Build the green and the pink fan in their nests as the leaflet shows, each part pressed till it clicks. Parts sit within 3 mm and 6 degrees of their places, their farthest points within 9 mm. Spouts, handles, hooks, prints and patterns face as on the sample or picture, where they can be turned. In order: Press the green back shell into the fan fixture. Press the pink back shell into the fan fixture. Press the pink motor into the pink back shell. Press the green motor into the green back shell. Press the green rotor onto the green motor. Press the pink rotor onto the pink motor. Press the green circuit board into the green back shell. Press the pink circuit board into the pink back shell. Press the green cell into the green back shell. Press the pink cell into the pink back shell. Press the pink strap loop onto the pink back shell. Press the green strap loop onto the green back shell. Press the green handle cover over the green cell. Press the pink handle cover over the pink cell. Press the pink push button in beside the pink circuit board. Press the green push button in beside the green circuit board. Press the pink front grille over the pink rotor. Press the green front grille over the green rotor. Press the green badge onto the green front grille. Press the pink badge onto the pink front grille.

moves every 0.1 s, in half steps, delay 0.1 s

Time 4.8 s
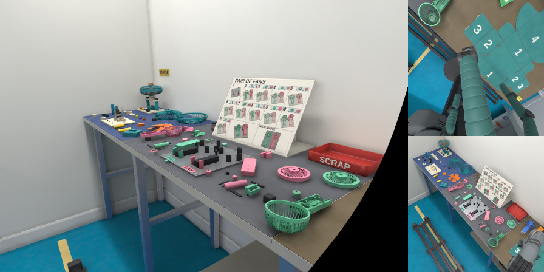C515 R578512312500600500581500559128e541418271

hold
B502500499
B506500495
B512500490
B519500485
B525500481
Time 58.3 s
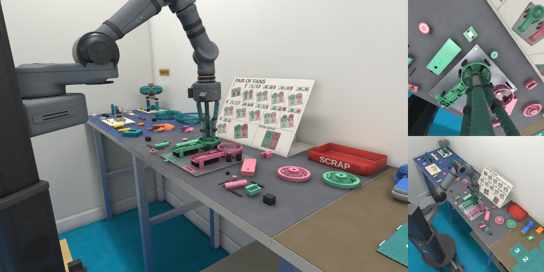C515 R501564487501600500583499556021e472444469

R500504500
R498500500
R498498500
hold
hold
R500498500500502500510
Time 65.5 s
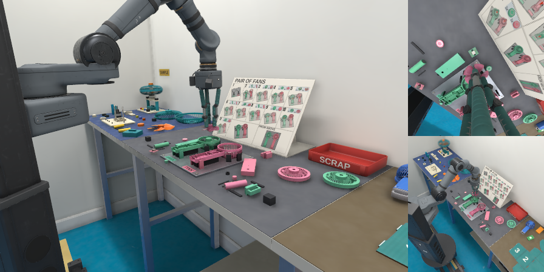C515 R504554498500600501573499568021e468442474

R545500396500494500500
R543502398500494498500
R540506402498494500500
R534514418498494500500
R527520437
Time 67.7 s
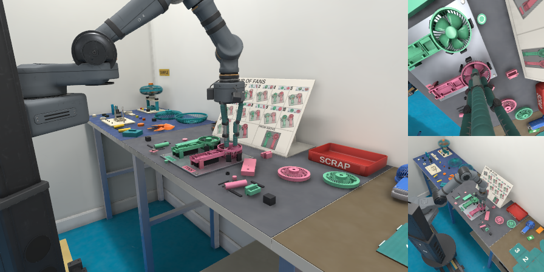C515 R519563463500600500562500579021e482446450

R500514500
R500516500
R500522500
R500524500
R500526500
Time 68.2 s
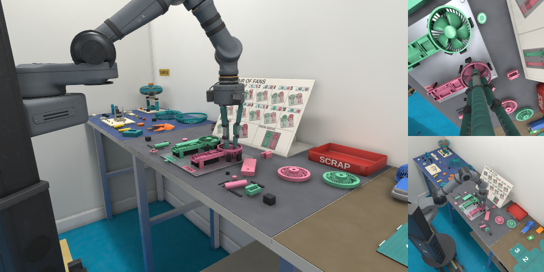C515 R519564463501600500562499578021e482447451

hold
R500524500
R500518500
R500510500
R500504500
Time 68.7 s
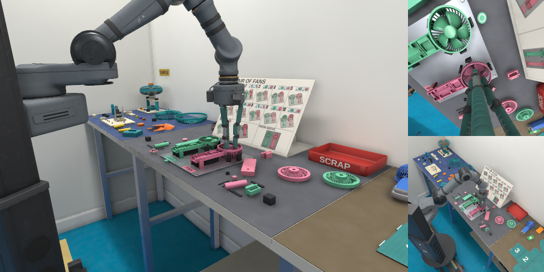C515 R519564463501600500562499579021e482447451

R500500500
R500498500
hold
hold
R500498500500500500510
R500498500500500500509
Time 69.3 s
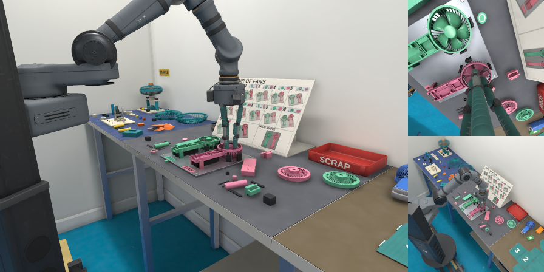C515 R519564463501600500562500579021e482446451

hold
hold
R500498500
R500492500
R500482502
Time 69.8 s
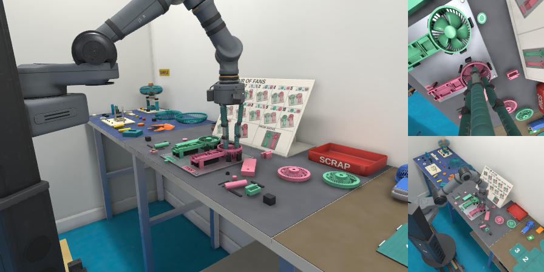C515 R519564463501600500562500579030e482446450

R498474506500502500500
R495476518500506500500
R488484535500512502500
R482492555500518502491
R477498571500526500500
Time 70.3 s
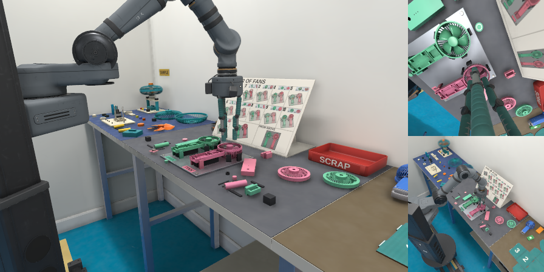C515 R517558468500600500567500574030e479443452

R474500581500530500500
R472500583500530500500
R472500585500532500500
R472500585500532500500
R472504585500530500500
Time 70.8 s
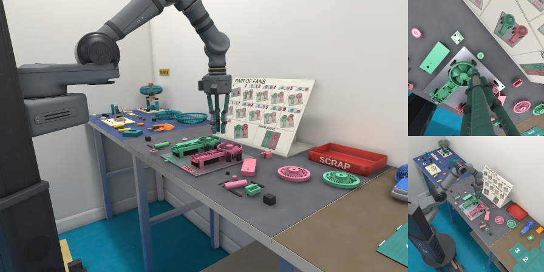C515 R510558490500600500585500553021e474444467

R474508585500530500500
R476520579502530500500
R477534567502526500500
R482538551502518500500
R489530533502512500500
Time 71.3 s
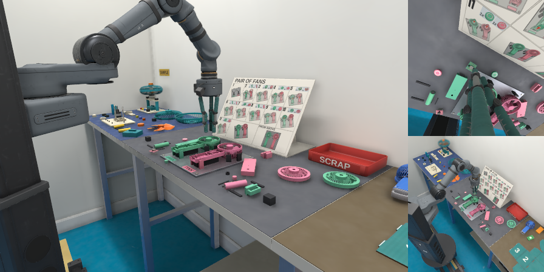C515 R503563511500600499596500529021e469450482

R497518516
R498508504500502500500
R500502500
hold
hold
R500506500
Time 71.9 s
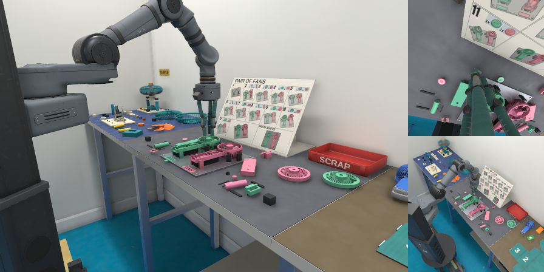C515 R502567514500600500597500525021e469453487

R500512500502498500500
R500516500
R500516500
R500514500
R500510502
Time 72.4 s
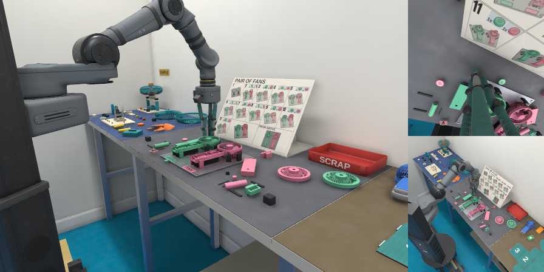C515 R502570514500600500597500526021e470455487

hold
hold
R500500500500500500479
hold
hold
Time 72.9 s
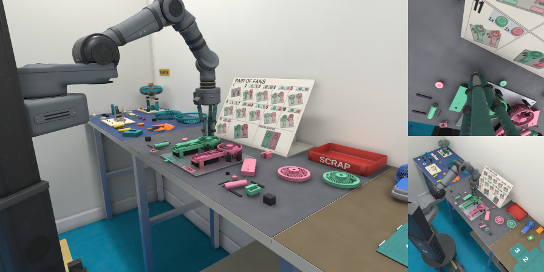C515 R502571514500600501597500526020e471456487

hold
hold
hold
hold
hold
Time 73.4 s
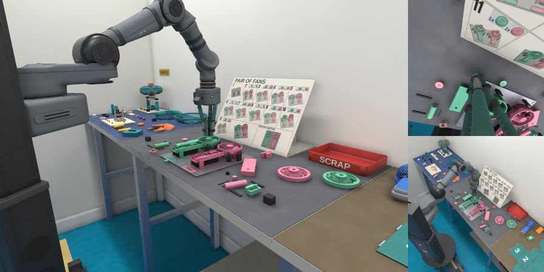C515 R502571514500600500597500526012e471456487

hold
hold
R500486496500504500500
R498468492500510500500
R493444480500522500500
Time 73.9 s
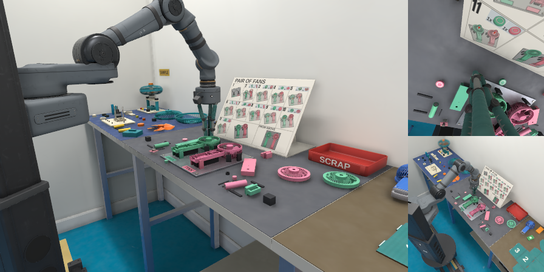C515 R502569514500600501597500524012e470455487

R489430468500534500500e480446463
R484440457498550500500e480448459
R482462447498562502500
R479484443500566502500
R477496441500570502500
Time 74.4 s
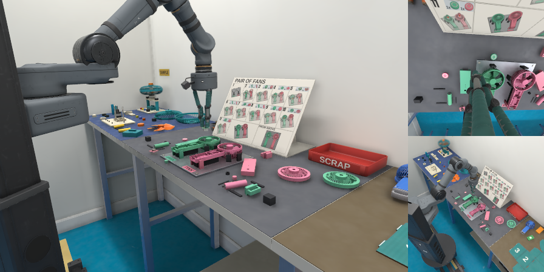C515 R498556503500600501598500481012e465442478

R477498441498570502500
R477500441498570500500
R477504441498570500500
R477506443498568500500
R482512449500560500500
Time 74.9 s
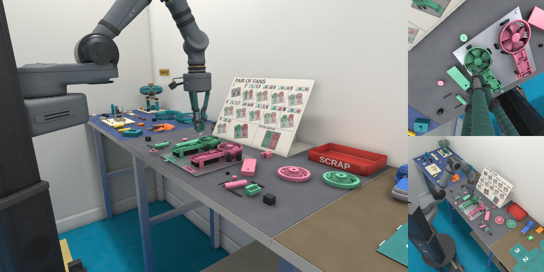C515 R492556487500600500566500425012e463435470

R484518457500550500500
R489518470498534502500
R493514484498520502500
R498508492
R498504498500502500500
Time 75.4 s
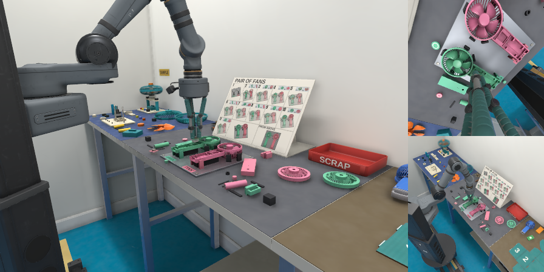C515 R489560478500600500537500407012e464435466

hold
hold
hold
R500506500500498500500
R500510500500496500500
R500512500
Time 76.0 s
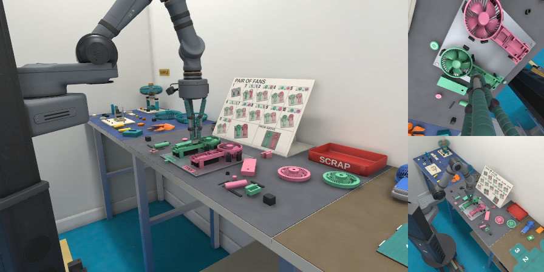C515 R489561478500600500537500407012e465435466

R500510500
R500508500
R500508500
R500510500
R500512500
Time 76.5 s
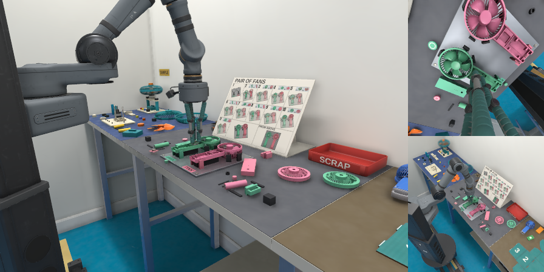C515 R489564478500600500538500407012e466437467

R500516500
R500520500
R500522500
R500522500
R500524500
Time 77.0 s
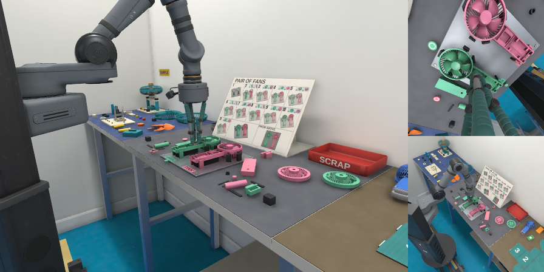C515 R489564478501600500538500408012e467437467

R500522500
R500516500
R500508500
R500502500
R500498500
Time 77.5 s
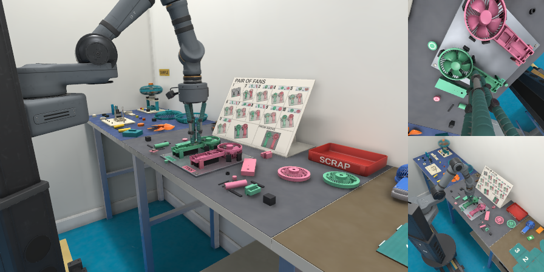C515 R489564478500600500538500408012e467437467

R500496500
hold
hold
R500500500
hold
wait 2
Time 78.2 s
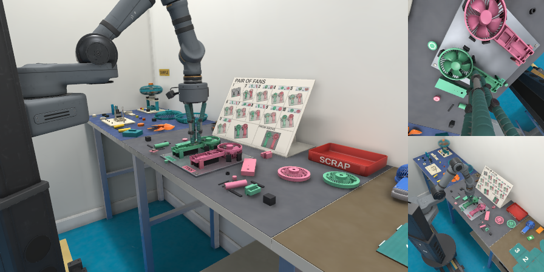C515 R489564478500600500538500408012e467437467

R500500500500500500510
R500500500500500500508
hold
hold
hold
hold
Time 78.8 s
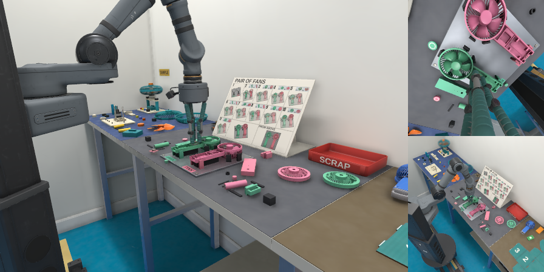C515 R489564478500600500538500408018e467437467

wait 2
R500498500
R500490500
R498482500
R496478500
R488478501500498502500
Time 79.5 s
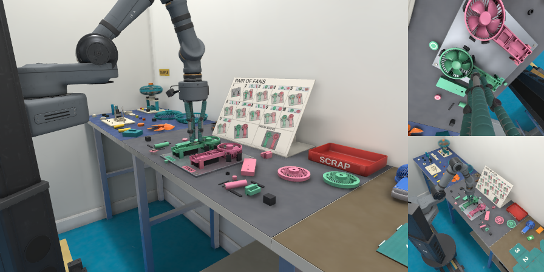C515 R489562478500600500538500407020e465436467

R472484503500494502500
R448492504500488500500
R424500507500484500500
R420504510500484500500
R442506507500488500500
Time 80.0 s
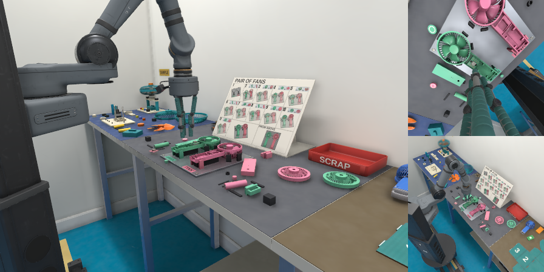C515 R478559479500600500545500411020e458431467

R466506504500492500500
R476506501500494502500
R478506503500494502500
R478506505500496500500
R476506505500496500500e479504521
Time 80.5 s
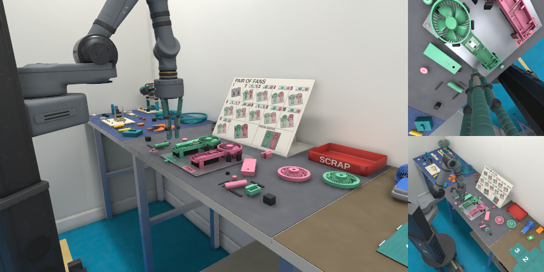C515 R467560480500600500552500415020e454430471

R474508501500494500500e471506521
R470508501500494500500e469506517
R462512502500492500500e467508516
R450520504498490500500e465514524
R442526505498488500500
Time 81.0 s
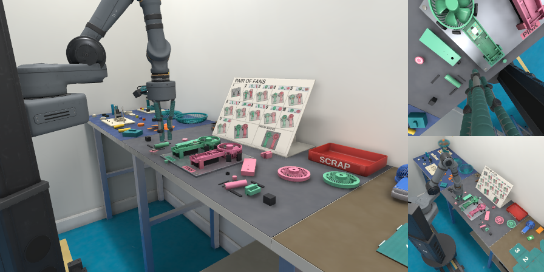C515 R460562481500600501557501418020e447432475

R452520504500490500500
R472510501500494500500
R490506500
hold
hold
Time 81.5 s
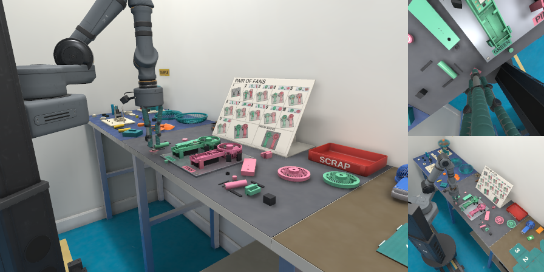C515 R450567482500600500563500422020e442435479

hold
R500506500
R500514500
R500518500
R502518500
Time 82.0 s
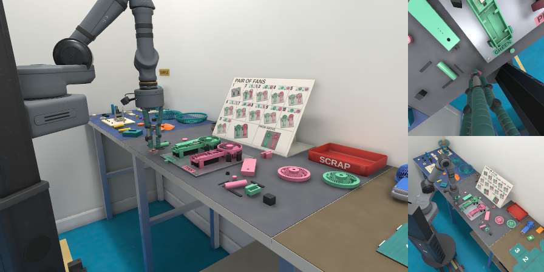C515 R450569482500600500563500422020e443437480

R500514500
R500508500
R500504500
hold
hold
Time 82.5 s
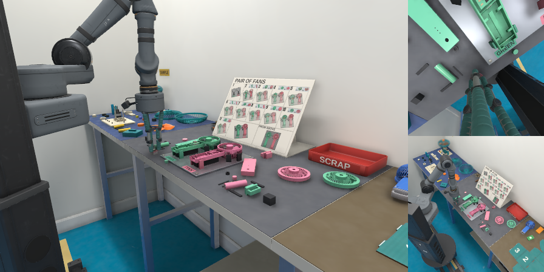C515 R450572482500600500563500422020e445439480

R500500500500502500480
hold
R500500500500500500500
hold
hold
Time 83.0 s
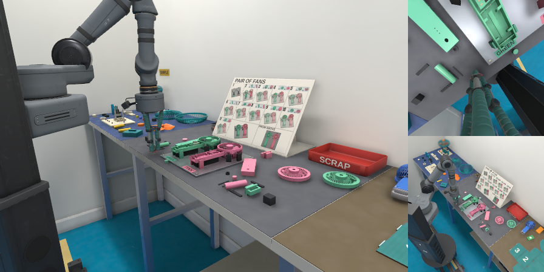C515 R450572482500600500562500422013e445440480

hold
hold
hold
hold
hold
R504486498
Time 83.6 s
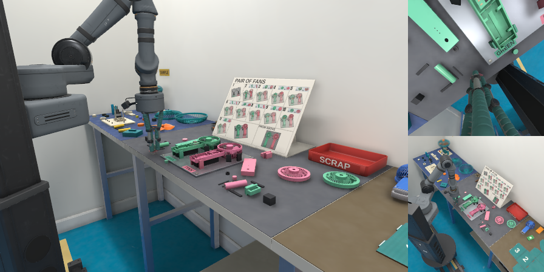C515 R450572482500600500562500422012e445439480

R512470493500502500500
R525448485500506500500e461464470
R541436478500508500500e444458460
R559446469500510500500e470476461
R574466463498514500500
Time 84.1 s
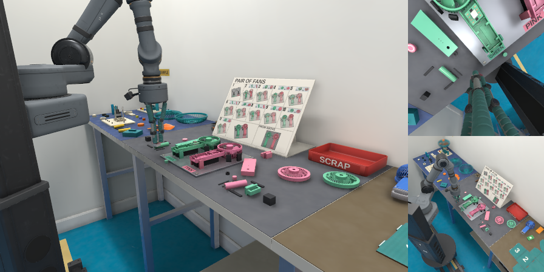C515 R455562479500600501560500420012e438432474

R584486458498516500500
R586498458500516500500
R584502458500514500500
R582500458500514498500
R582500458500516498500
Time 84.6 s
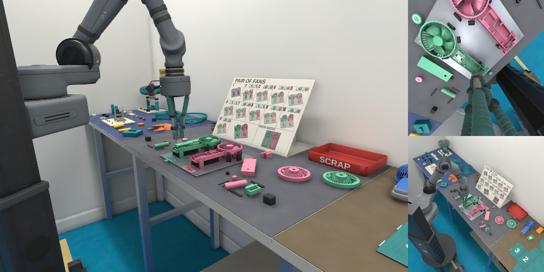C515 R477557469499600500548500412012e447433466

R582500458500516498500
R582502458500516498500
R578506460500514498500
R565510467500512498500
R549512474500508498500
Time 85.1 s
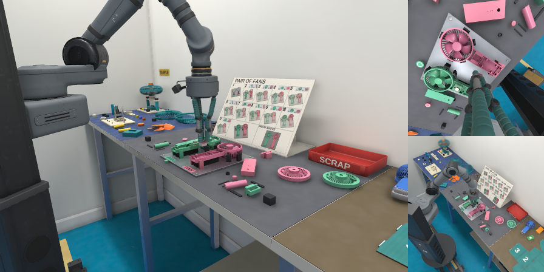C515 R499558458499600500535500406012e461439458

R531510485500506498500
R518508493
R506506498
hold
R498502500
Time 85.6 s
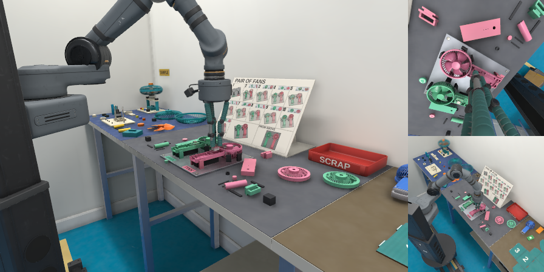C515 R507560454500600500531500405012e467443455

hold
R500500500
hold
hold
R500504500
R500510500502502502500
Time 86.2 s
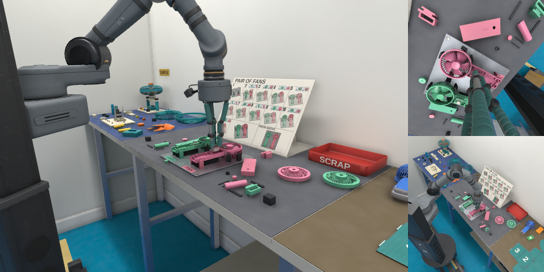C515 R506560454500600500531500405012e467443455

R500512500
R502510500
R500508500
R500510500
R500514500
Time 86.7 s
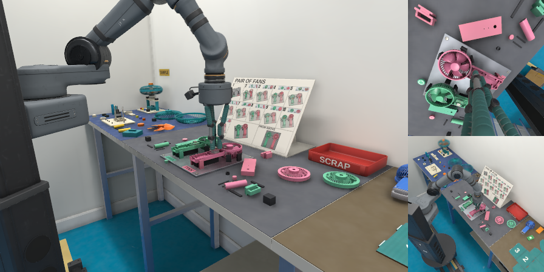C515 R506562454500600501530501405012e468445455

R500518500500500500500
R498522500
R498526498
R498528498
R498530498
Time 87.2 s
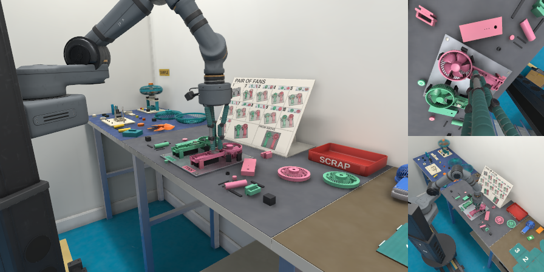C515 R507563454500600500529500404012e469445455

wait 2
R498524498
R498516498
R498510498
R498506498
hold
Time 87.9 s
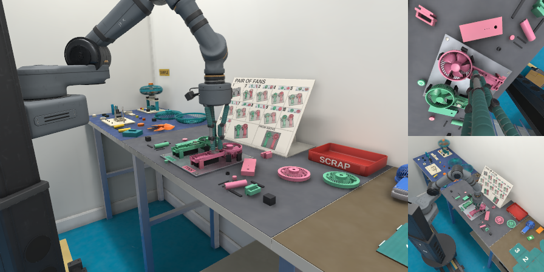C515 R507563454500600500530500405012e468445455

hold
R498498498
R498492498
R500488498508500496500
R498490498514500489500
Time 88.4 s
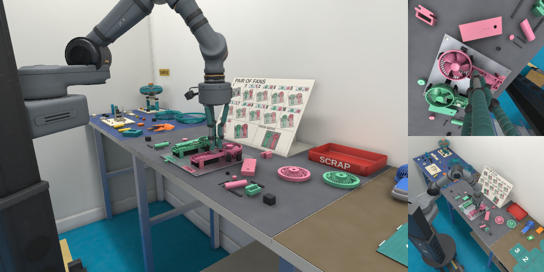C515 R507562454500600501530501404012e468444455

R498492498517500487500
R498494498516500489500
R500500498510500494500
hold
hold
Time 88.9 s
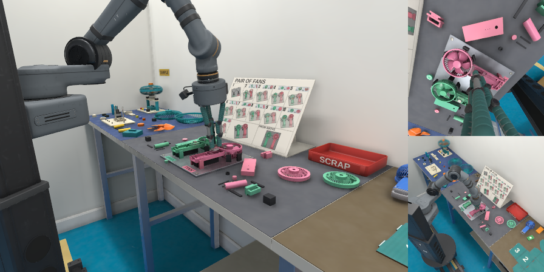C515 R506560453509599513530510405012e464441449

hold
R500500500496502502500
R500500502490502506500
R502500504482502511500
R504500502478504511500
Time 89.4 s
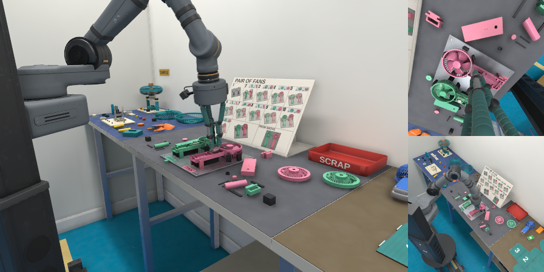C515 R506560453507599510529508405012e465441450

R502500502480504509500
R500500502486502507500
R500502500
hold
hold
